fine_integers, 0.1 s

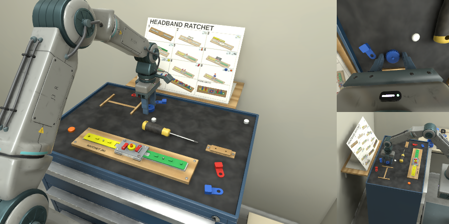R 644 38 13, 1 0 -100, -100 -4 -1, 52. Base. Camera -39 -368 538, 74 35 -57, 43 -90 0
64405,3810,1349,-22605,21752,-95,5223,0,0,0

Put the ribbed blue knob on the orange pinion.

64413,3819,1038,-22602,21760,-83,5223,2,0,4
